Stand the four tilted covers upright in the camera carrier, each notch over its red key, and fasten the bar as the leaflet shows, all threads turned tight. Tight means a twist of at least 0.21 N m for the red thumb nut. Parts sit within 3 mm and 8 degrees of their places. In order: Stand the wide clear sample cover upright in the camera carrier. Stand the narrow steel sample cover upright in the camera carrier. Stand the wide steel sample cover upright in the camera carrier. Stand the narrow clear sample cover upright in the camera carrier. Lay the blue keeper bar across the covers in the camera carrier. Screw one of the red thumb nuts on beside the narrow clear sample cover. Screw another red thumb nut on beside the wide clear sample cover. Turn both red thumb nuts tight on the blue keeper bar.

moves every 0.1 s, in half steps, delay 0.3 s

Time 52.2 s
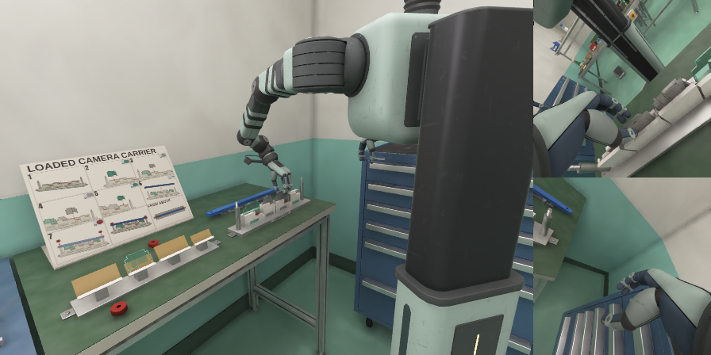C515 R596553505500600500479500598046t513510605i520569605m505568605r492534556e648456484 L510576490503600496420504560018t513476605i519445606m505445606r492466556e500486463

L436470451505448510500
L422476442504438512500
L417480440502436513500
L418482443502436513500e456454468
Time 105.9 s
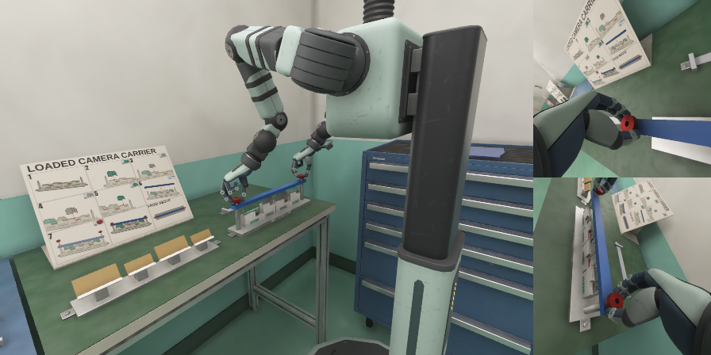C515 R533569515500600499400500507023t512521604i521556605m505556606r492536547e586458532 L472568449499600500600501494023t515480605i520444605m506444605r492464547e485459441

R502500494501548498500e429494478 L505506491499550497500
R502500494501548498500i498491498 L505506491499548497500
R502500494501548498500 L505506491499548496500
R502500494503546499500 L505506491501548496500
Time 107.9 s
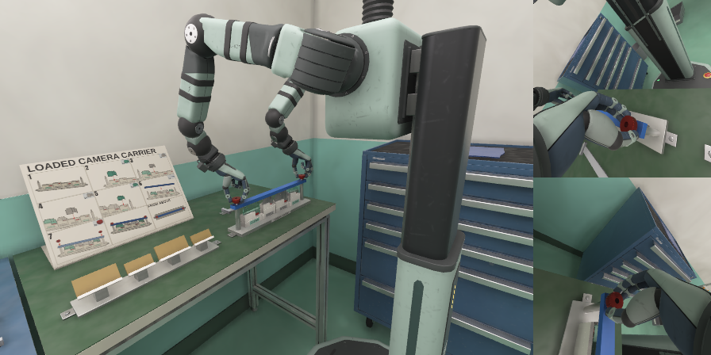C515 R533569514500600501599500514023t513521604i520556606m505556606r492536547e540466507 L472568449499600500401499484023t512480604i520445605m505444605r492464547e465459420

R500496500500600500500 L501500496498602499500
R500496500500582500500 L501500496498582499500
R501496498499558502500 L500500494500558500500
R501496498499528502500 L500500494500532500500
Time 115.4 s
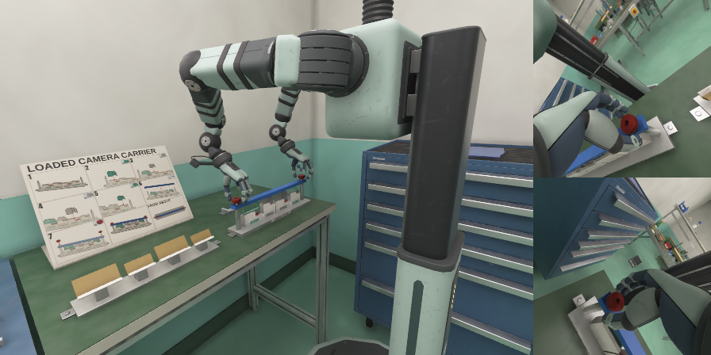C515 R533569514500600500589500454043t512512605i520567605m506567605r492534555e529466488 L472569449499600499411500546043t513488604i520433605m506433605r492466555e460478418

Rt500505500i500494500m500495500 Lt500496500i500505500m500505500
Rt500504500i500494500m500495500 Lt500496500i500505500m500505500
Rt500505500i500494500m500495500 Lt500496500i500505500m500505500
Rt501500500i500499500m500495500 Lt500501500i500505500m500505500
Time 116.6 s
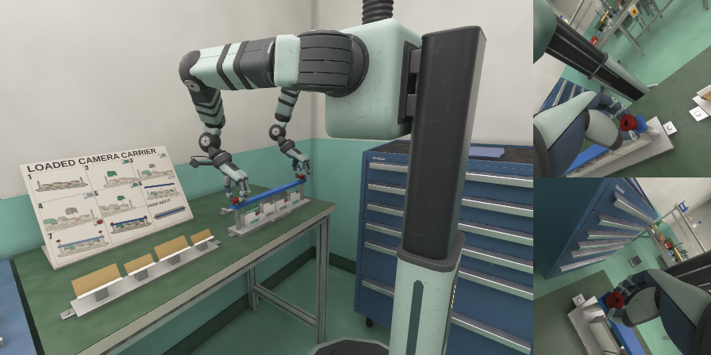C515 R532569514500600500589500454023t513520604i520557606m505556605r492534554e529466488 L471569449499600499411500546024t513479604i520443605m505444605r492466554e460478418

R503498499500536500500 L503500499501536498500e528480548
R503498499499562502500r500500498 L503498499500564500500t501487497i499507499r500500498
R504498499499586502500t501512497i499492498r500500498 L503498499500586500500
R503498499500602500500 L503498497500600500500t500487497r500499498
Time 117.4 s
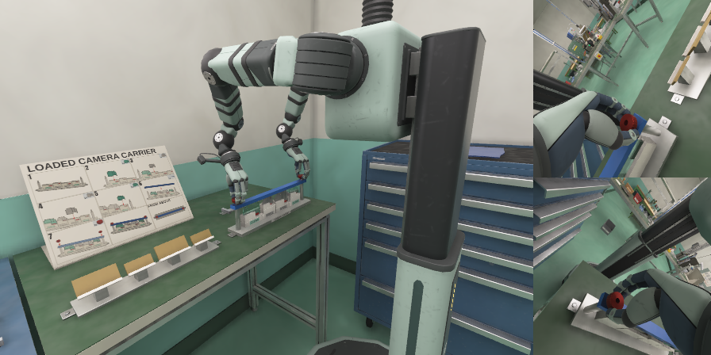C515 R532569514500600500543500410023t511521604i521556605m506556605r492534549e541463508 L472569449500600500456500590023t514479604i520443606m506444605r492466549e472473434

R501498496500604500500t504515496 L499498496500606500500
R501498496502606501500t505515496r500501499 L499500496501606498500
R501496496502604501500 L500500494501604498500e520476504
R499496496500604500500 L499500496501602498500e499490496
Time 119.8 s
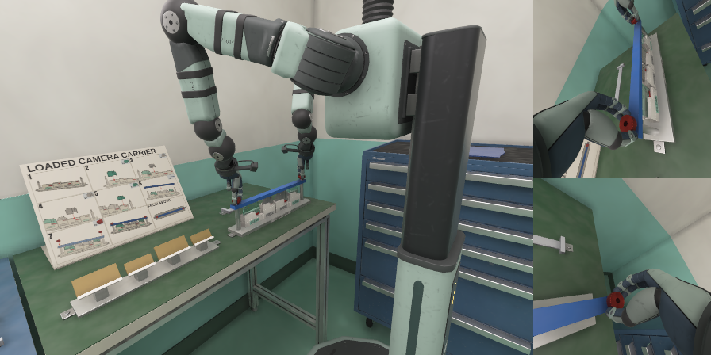C515 R533569515500600500515500599023t512521605i521557606m506556605r492536546e537459500 L471569449499600500486500401023t511479605i520444606m506443605r491464547e459456403

R499496497498606499500 L502498494499606497500
R501498498498606499500 L501498496499606497500
R501498498500606500500i498490498m499493498 L501498496500604500500
R501496498500606500500e526520534 L501498496500604500500t504487497m499506498
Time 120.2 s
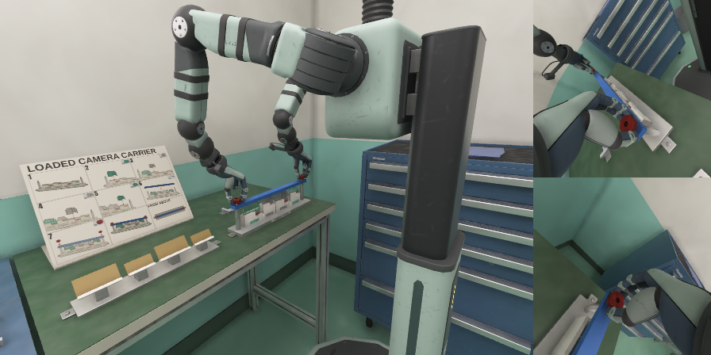C515 R533569514500600501581500559023t513522605i521557606m506557605r492536546e538464504 L472569449499600500419500441023t511480605i520445605m506444605r491463547e462457413

R501496498500606500500 L501498496498604499500
R501496498500604500500 L501496496500604500500
R501496498498596499500 L501496496500596500500
R501496498498580499500t501513497i498489497 L501496496500578500500
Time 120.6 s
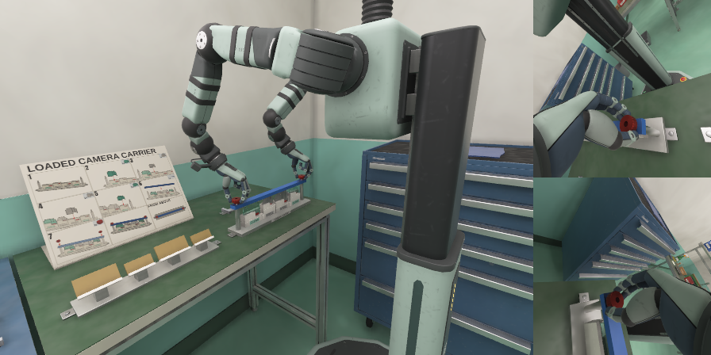C515 R533569514500600500598500482023t514521605i520557606m505556605r492536546e543470512 L472569449500600500401500517023t512480605i520445605m505444605r491463547e472462430

R501496496500556500500 L499496496500554500500
R501496496500526500500 L499496496500526500500t500486496
Le498500499
R499496496500500500500
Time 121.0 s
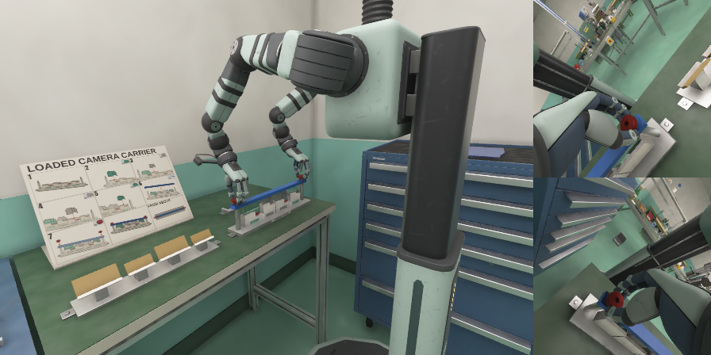C515 R533569515500600500563500423023t514521605i520557606m505556605r492536546e557475525 L472569449500600500436500577023t514480605i520444605m504445605r491463547e490465446

L499496496
hold
Rt501508498i499494498m500496498 Lt500492498i499504499m501503499
Rt500501500i500499500m500499500 Lt500499500i500501500m500501500
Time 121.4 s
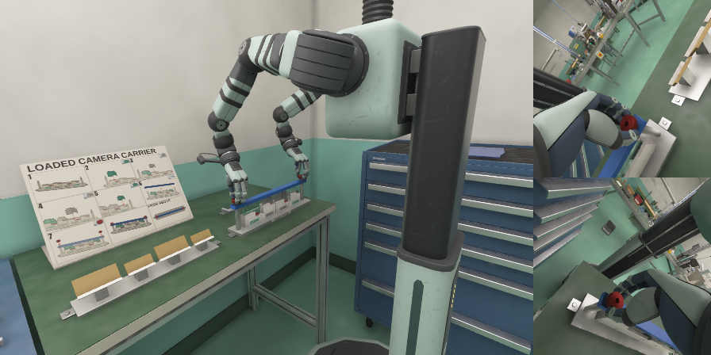C515 R533569514500600500553500416023t513521605i520557606m505556605r492536546e561477527 L472569449500600500446500584023t514480605i520444605m504445605r491463547e493465448

Rt500499500i500501500m500501500 Lt500501500i500499500m500499500
hold
Rt500499500i500501500m500501500 Lt500501500i500499500m500499500
Rm500501500 Li500499500m500499500
Rt500496500i500504500m500504500 Lt500504500i500496500m500496500
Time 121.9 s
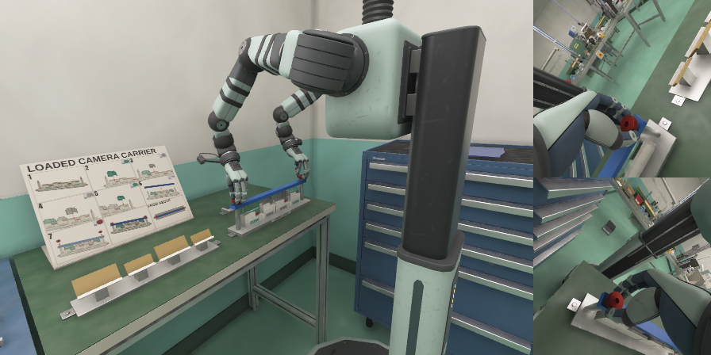C515 R533569514500600500554500416025t513520605i520558606m504557606r492536546e561477527 L472569449500600500446500584025t513481605i520444605m505444606r491463547e493465448

Rt500494499i500507499m500507499r500499504 Lt500506500i500492500m500491499r500501503
Rt500493499i500508499m500508499 Li500492500r500501504
Rt500496500m501506500r500499504 Lr500501504
Rt500498500i500502500r500499505 Lm501498500r500501504
Lr501501504
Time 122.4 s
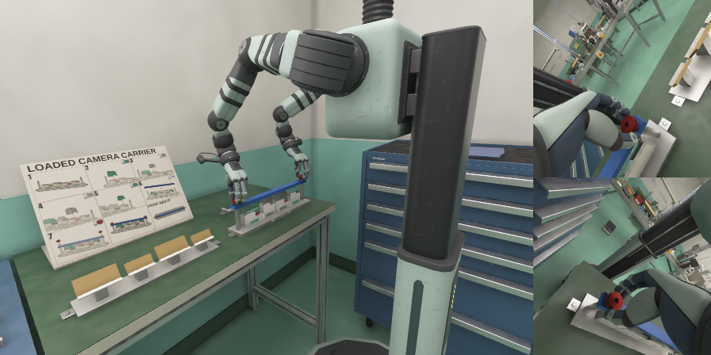C515 R533569514500600500554500416033t512516605i520562606m504561605r492536547e561476527 L472569449500600500446500584034t513485605i520439605m505439606r491464548e493465447

Rr500499504e496508499
Re499516497 Lr500501502
Re499520502
R501498498502494501500 L501500498500494500500
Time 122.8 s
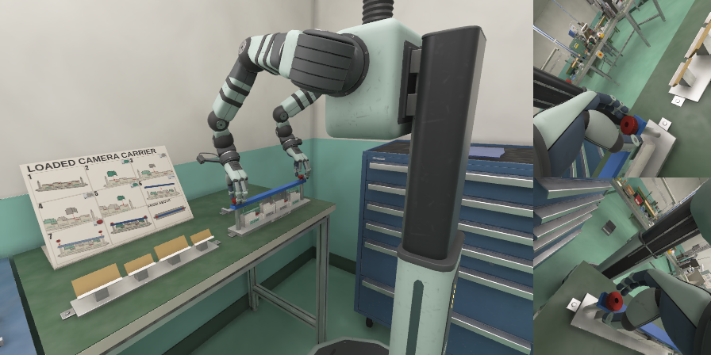C515 R533569514500600500554500416042t512512604i520567605m505567605r492534553e561476527 L472569449500600500446500584042t513488605i520434605m505434605r491465553e493465447

R501500496500472500500e461484478 L501500496500472500500
R499498496500444500500 L501500496500446500500
R497496495502418501500 L499500496502420501500
R500498494502404501500e423464434 L499500496501402503500
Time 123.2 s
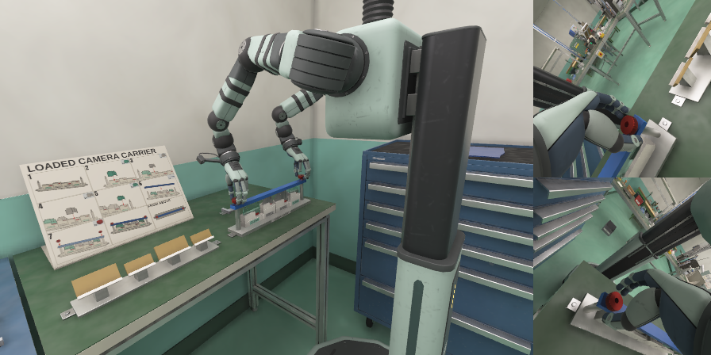C515 R533569514500600500555500417042t512512604i520567605m505567605r492533555e561479527 L472569449500600500444500583042t513488605i520434605m506433605r491466555e492465447

R504498495500398500500 L501498496500396500500
R505498497500396500500 L505498497500396500500
R504500499502394501500 L506498500499396502500
R504500501502396501500 L504498501499396502500
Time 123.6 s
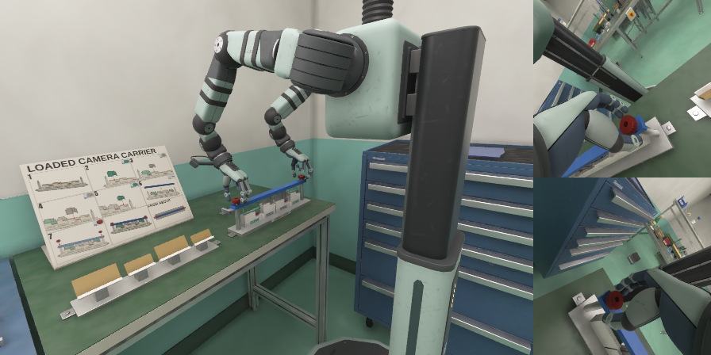C515 R532569514500600500587500451042t512512604i520567605m505567605r492533555e547472516 L472569449499600500413499549042t513488605i520434605m506433605r491466555e476462435

R504498499500396500500 L504498499502396501500e460486419
R503498499500396500500e488478473 L504498499502396501500
R503500499500396500500 L502498501499396502500
R502500501500396500500 L501498503499396502500
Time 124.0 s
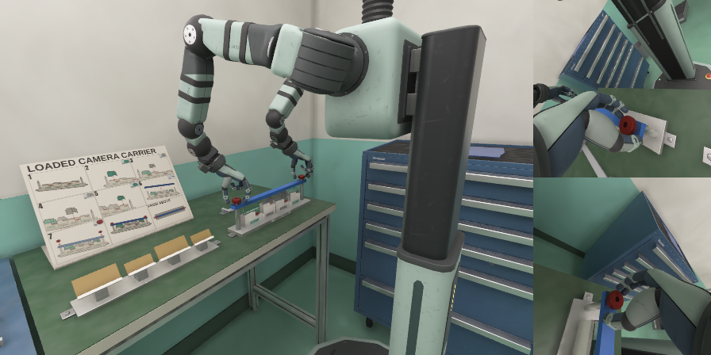C515 R532569514500600500593500537042t512512604i520567605m505567605r492533555e538464504 L472569449500600499407499462042t513488605i520434605m506433605r491466555e464459418

R503500503499396502500 L504498501499396502500
R504500501499398502500 L504500501499398502500
R502500501499404502500e516492520 L502500501499402502500
R500500500499410502500 L500500500499408504500e506506525
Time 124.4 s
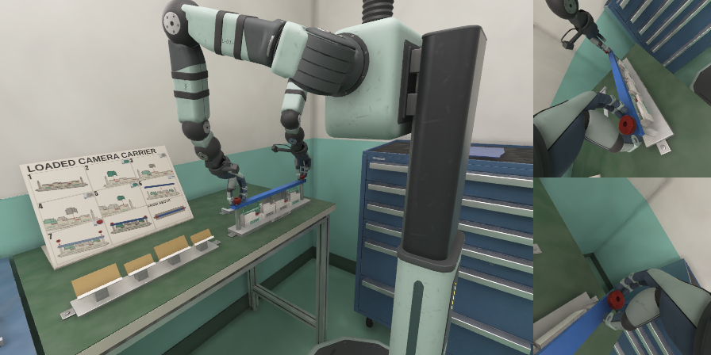C515 R532569514501600500538500592042t512512604i520567605m505567605r492533555e535459498 L472569449500600500462500407042t513488605i520434605m506433605r491466555e459456403

R501498503499426502500 L500500500499426504500
R502498501499442502500 L502498501499442502500
R503500499499450502500 L502498501499450502500e530496567
R503500499500452500500 L500498500499452502500
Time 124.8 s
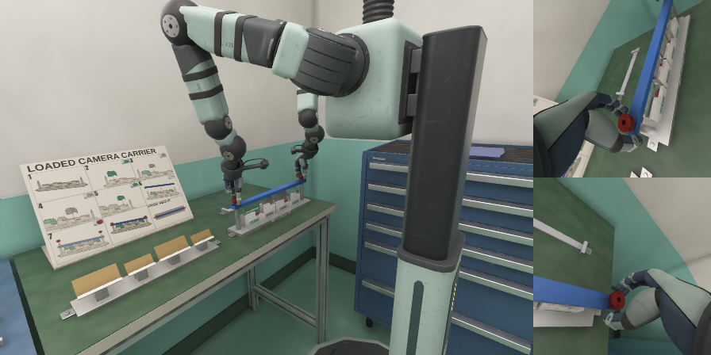C515 R533569514501600500466501594042t512512604i520567605m505567605r492533555e539457501 L472569448500600499535499406042t513488605i520434605m506433605r491466555e459457404

R500498500500452500500 L501500498499452502500
R500498500499452502500 L501500498499452502500
R501498498499450502500 L500498500499452502500
R498496499499450502500 L498498499499450502500
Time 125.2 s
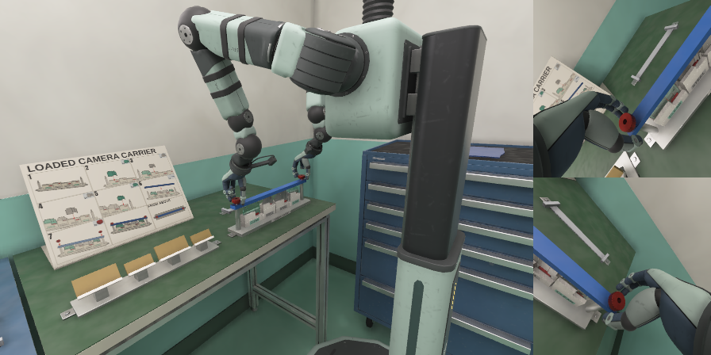C515 R533569514501600500432500573042t512512604i520567605m505567605r492533555e551454514 L472569449500600500569500427042t513488605i520434605m506433605r491466555e464457417

R498496499499446502500 L499498497499444502500
R499498497500426500500 L499500497499426502500
R499498496500408500500 L499500497499408504500e534522537
R501498498499398502500 L500500500499398504500
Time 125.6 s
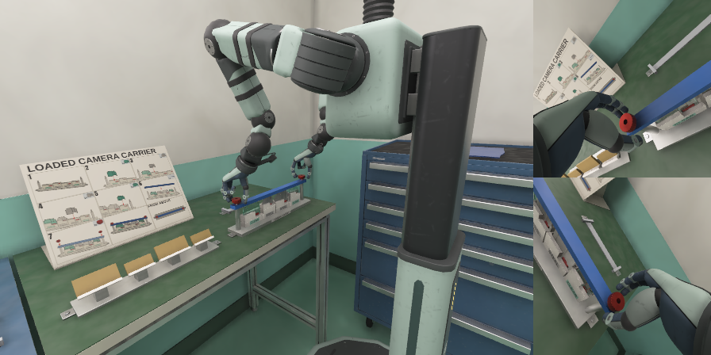C515 R533569514501600500413500549042t512512604i520567605m505567605r492533555e566454524 L472569449500600500587500451042t513488605i520434605m506433605r491466555e475459432

R501500498499394502500 L501500498499396502500
R499500496500394500500 L499500497502396501500e506514508
R499498496500396500500 L499500496502396501500e509512510
R501498496500396500500 L501498496499394502500
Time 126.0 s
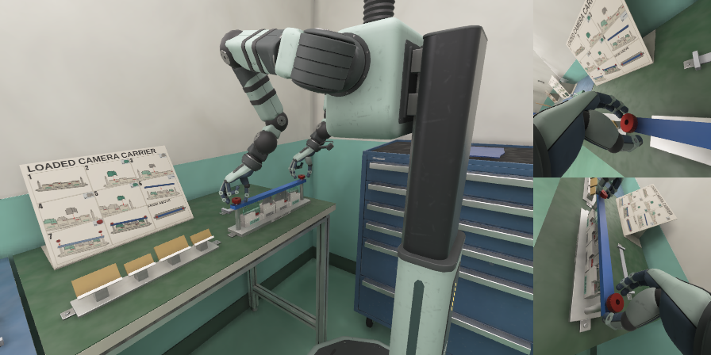C515 R533569514500600500402500483042t512512604i520567605m505567605r492533555e572455527 L472569449499600500598501519042t513488605i520434605m506433605r491466555e482463440

R503498497501394498500 L503498497500394500500e492522499
R501498496501394498500 L501500496500396500500
R500498494500396500500 L501498498500398500500e479524489
R502500494500396500500 L501500496500396500500
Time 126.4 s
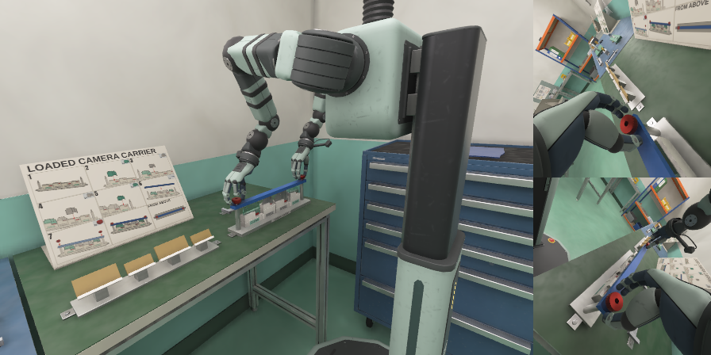C515 R533569515499600500444500417042t512512604i520567605m505567605r492533555e563457523 L472569449499600500555500583042t513488605i520434605m506433605r491466555e482467441

R501500496501396498500 L501498496500396500500
R501498496501398498500 L501500496500398500500
R501498496500400500500 L501500496500400500500
R501498496500416500500 L503498497500416500500
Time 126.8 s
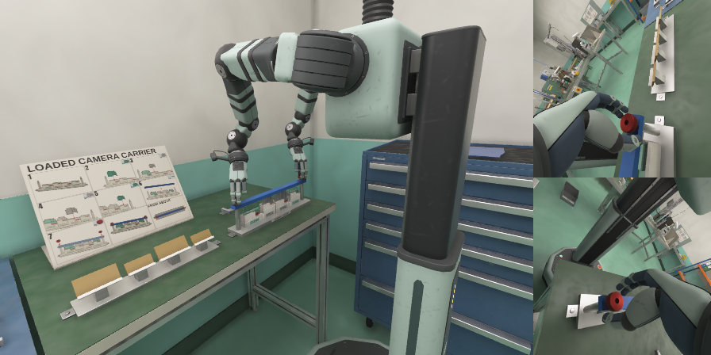C515 R533569515499600500521500402042t512512604i520567605m505567605r492533555e547461513 L472569449499600500479500598042t513488605i520434605m506433605r491466555e476471438

R501498496501438498500 L503498497500438500500
R505500497500466500500 L503498499500466500500
L504498499
hold
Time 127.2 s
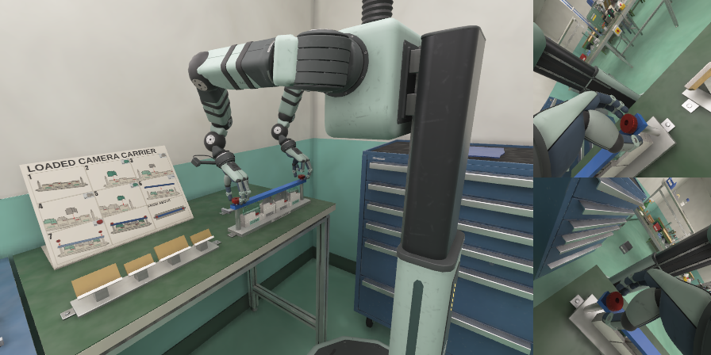C515 R532569514500600500581500441042t512512604i520567605m505567605r492533555e531465494 L472569449500600500419500559042t513488605i520434605m506433605r491466555e463478423

R503500503
hold
hold
R501498496 L501498496
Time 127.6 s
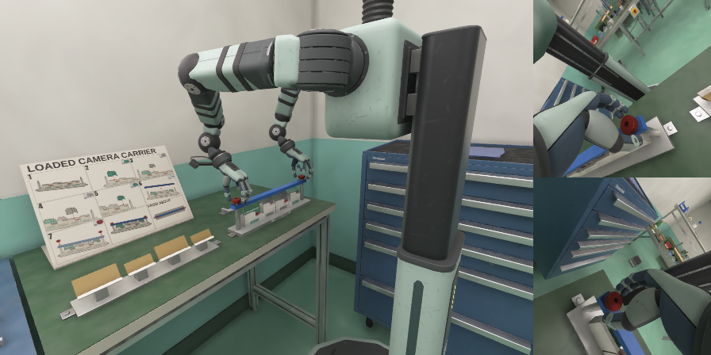C515 R533569514500600500589500454042t512512604i520567605m505567605r492533555e529466488 L472569449500600500411500546042t513488605i520434605m506433605r491466555e460479418

L501498496
hold
hold
Rt500502500i500498500m500498500 Lt500498500i500502500m500501500
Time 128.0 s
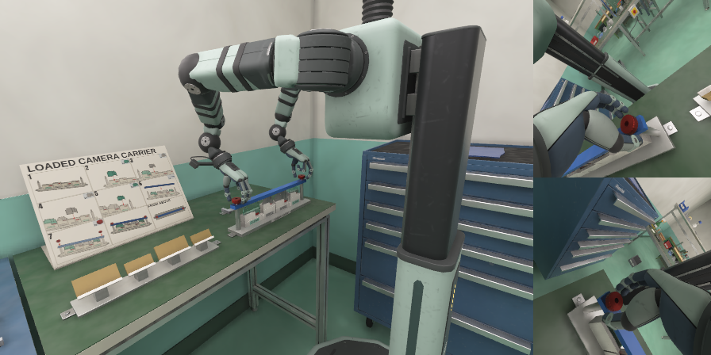C515 R532569514500600500589500453042t512512604i520567605m505567605r492533555e529466488 L472569449500600500411500546042t513488605i520434605m506433605r491466555e460479418

Rt500505500i500495500m500495500 Lt500495500i500505500m500505500
Ri500495500m500495500 Li500505500
Rt500505500i500494500m500495500 Lt499495500i500505500m500505500
Rt500504500i500494500m500495500 Lt499495500i500505500m500505500
Rt500504500i500494500m500495500 Lt500495500i500505500m500505500
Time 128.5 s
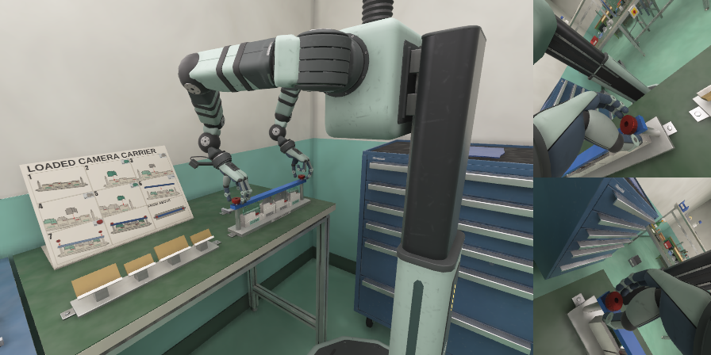C515 R532569514500600500588500453041t512513604i520566606m505566605r492533555e529466488 L471569449500600500411500546041t513488605i520435605m506434605r491466555e460479418

Rt500504500i500494500m500495500 Lt500495500i500506500m500505500
Rt500499500i500499500m500495500 Lt500500499i500506500m500505500
Rm500495500 Lt500497499i499501500m500501500
Rt500502499i499497499m500499499 Lt501491498i499503499m500502499r500500499
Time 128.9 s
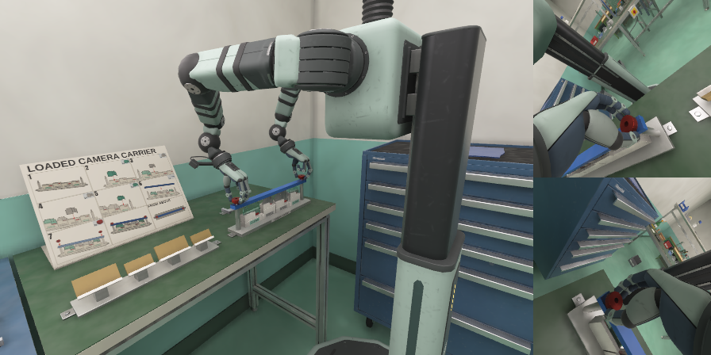C515 R532569514500600500588500453027t513518605i520558606m505558605r492533555e529466488 L471569449500600500411500546027t512482605i520442605m506441605r491466555e460479418

Rt501509499i499494499m500498499r500500499 L503500499t501485497i499504498m500504498r500500497
Rt501512498i499493498m500496498r500500497 Lt501485497i499506498m499505498
R501498498500504500500t501510498 L503498499500504500500m499506498
R501498498500524500500i499493498m500495498 L503498499500524500500i499506498r500500498
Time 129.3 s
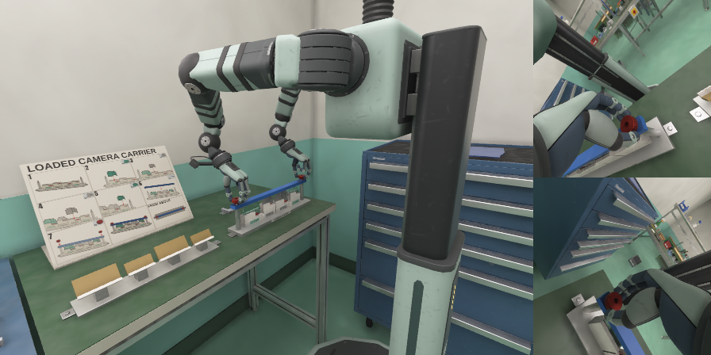C515 R533569514500600500588500453026t512518605i520557606m505555606r492533555e529466488 L472569449500600500411500546025t513481604i520444606m506443605r491466555e460479418

R503498499500548500500r500500498 L505498497502548501500r500500498
R504498501500574500500t500509498i499492498r500500498 L504500499500574500500r500500498
R502498501500594500500r500500498 L503500499500594500500r500499498
R503498499499604502500 L503498497500604500500
